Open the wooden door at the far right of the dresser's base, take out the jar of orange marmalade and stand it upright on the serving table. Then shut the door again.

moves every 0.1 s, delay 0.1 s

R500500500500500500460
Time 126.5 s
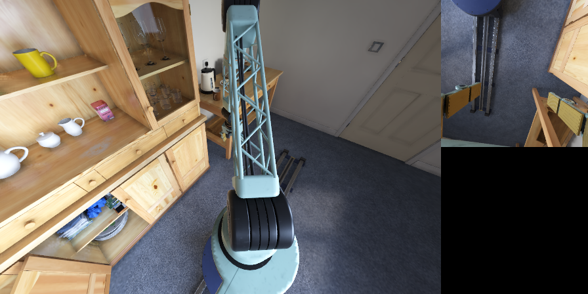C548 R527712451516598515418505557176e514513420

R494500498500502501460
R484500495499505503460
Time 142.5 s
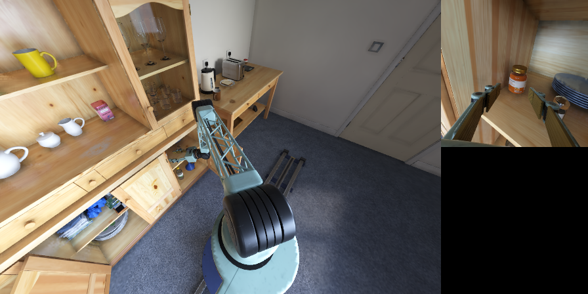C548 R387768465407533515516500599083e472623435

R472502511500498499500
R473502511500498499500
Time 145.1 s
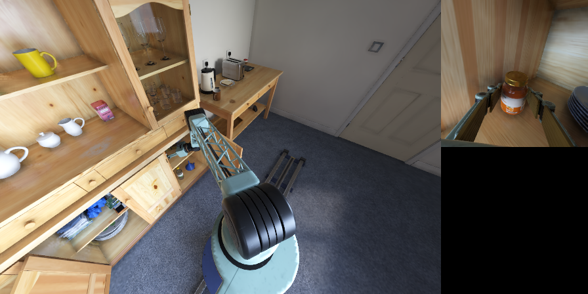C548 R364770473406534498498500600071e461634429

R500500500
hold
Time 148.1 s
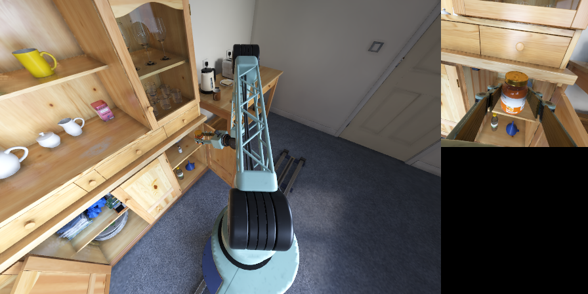C548 R460702464421535549553500585071e528555438

R533460526501504501500
R533463530500506501500
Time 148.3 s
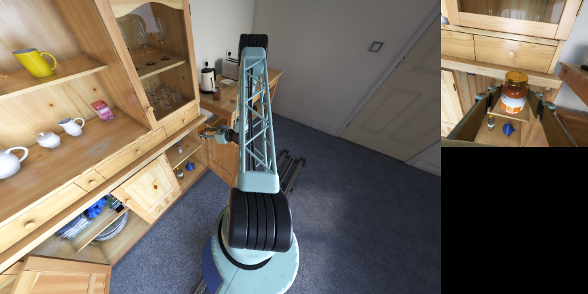C548 R466693469421535551554500584071e533546435

R533467534501507501500
R532471539501509500500
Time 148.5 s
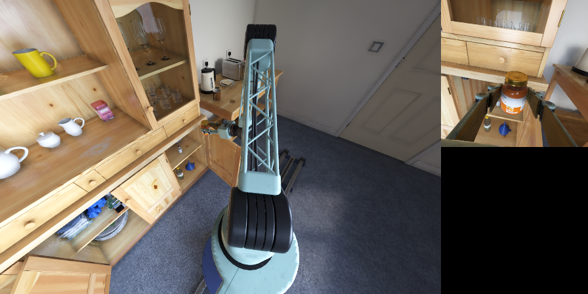C548 R473686475423535553557500582071e538538431

R532476542501510500500
R530480545501511500500
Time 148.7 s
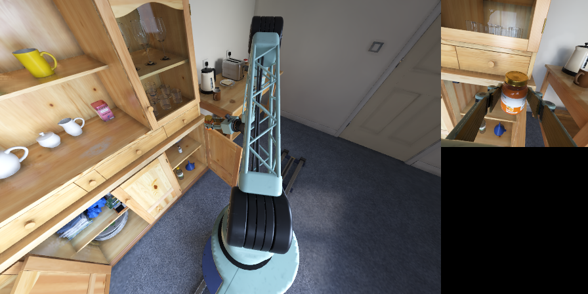C548 R480680483426535557561500579071e542532428

R529485548501512500500
R527490550501513500500
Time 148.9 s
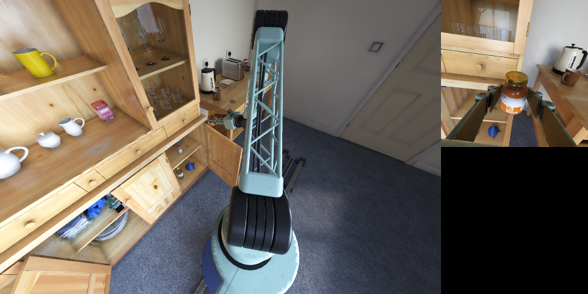C548 R486676492430535562566500575071e543529427

R526493551501514500500
R525496552501515500500
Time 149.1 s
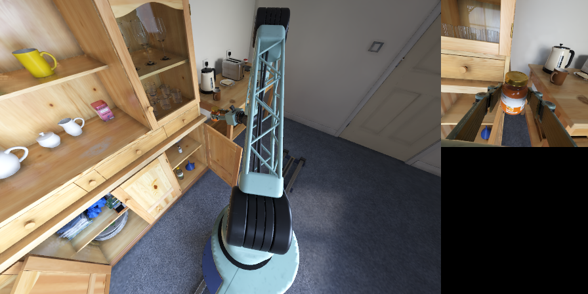C548 R492673502435535567572500570071e544527426

R524497552501515500500
R524498552501515500500
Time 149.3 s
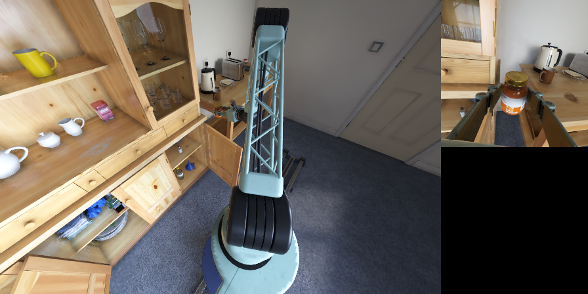C548 R497673512441535573578500563071e543528426

R524498552501514500500
R525498552500514499500
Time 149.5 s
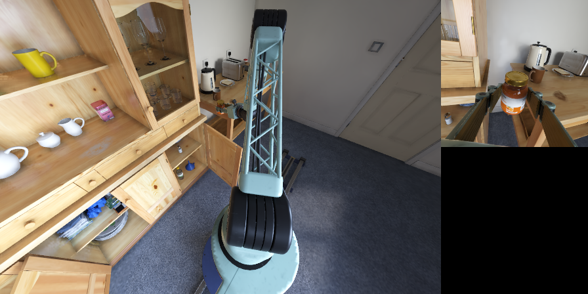C548 R502672523448534578583500555071e542529427

R525497552500515499500
R524497552501515499500
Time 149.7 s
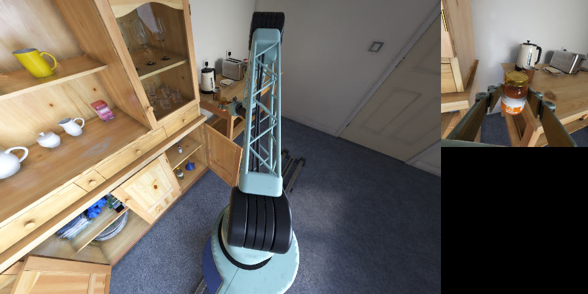C548 R508672534455535582588500548071e541531428

R524498552501515500500
R524498552501515500500
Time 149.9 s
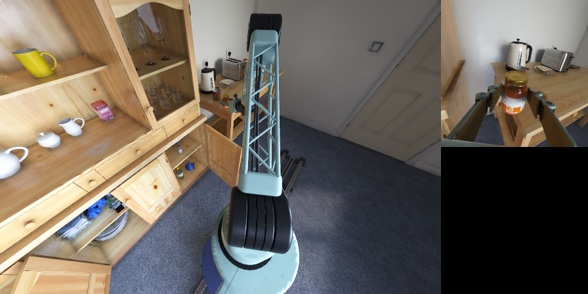C548 R513672545463535586592500540071e539532429

R524497551501515500500
R524497551501515499500
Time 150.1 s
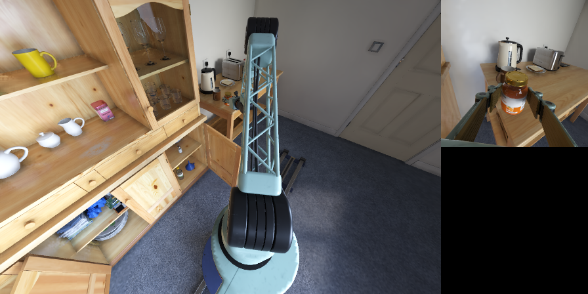C548 R518672555471535589595500531071e537535430

R523499550500514499500
R521502547501513500500
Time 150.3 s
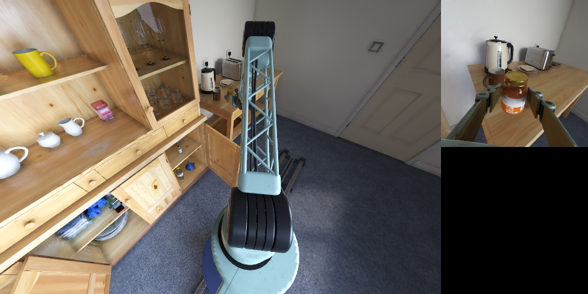C548 R523671566479535591598500522071e535538432

R518506541501511500500
R512515530501508500500
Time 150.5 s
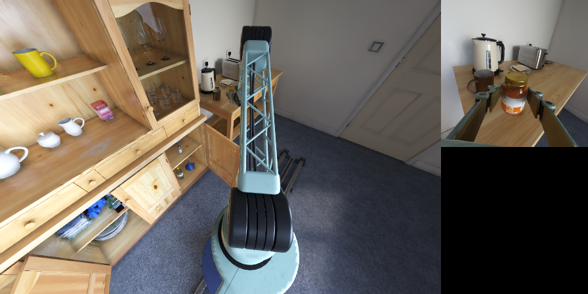C548 R528671576487536593599500514071e533542434

R506520521502506500500
R502522511
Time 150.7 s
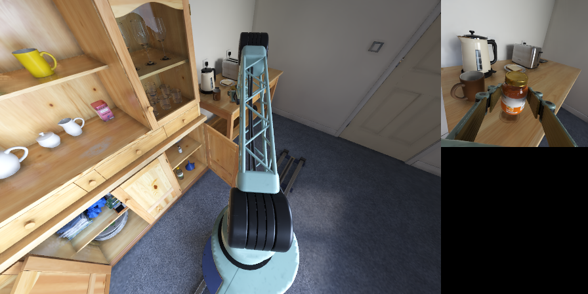C548 R531674583492536593600500508071e532548435

R500520507
R499511502
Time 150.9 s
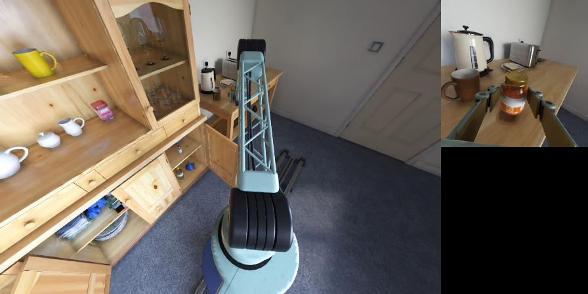C548 R532679586495535594600500505071e531554437

R498504501
R499500499
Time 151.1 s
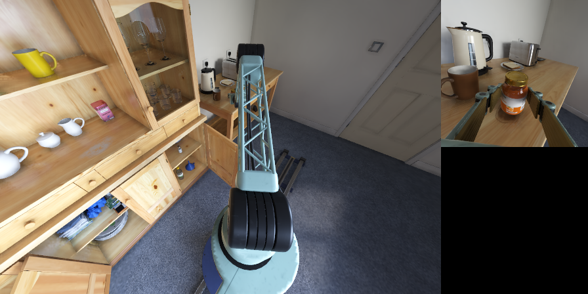C548 R532682587495534594600500505071e531557438

hold
hold
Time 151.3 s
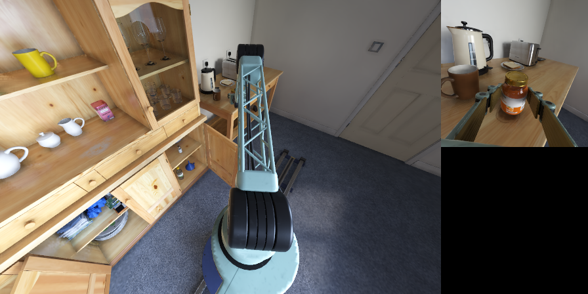C548 R531682587495534594600500505071e531557438

hold
R500500500
R500502500
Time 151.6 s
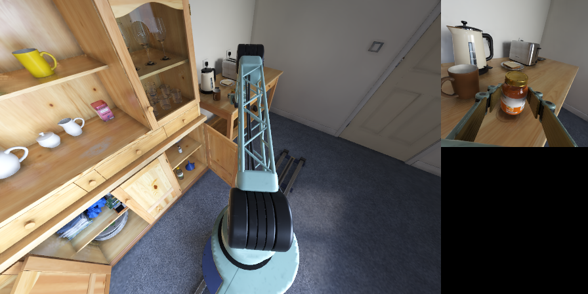C548 R531682587495534594600500505071e531557438

R500504500
R500505499
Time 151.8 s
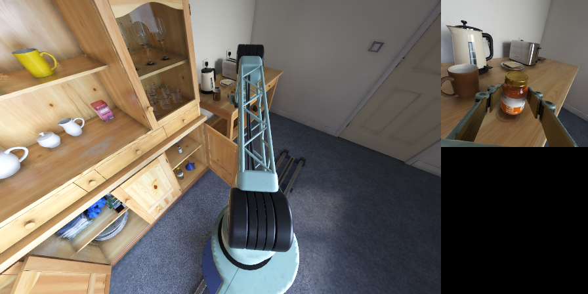C548 R532682587495535594600500505071e531558439

R500505499
R500505499
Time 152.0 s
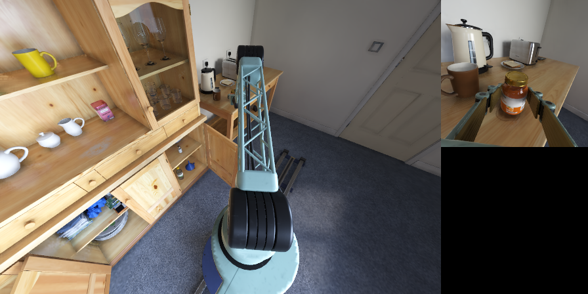C548 R532684587495534594600500505071e531559439

R500506500
R500499500
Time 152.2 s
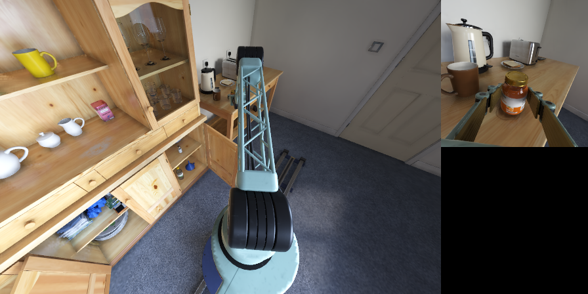C548 R532684587495534594600500505071e531559439

hold
hold
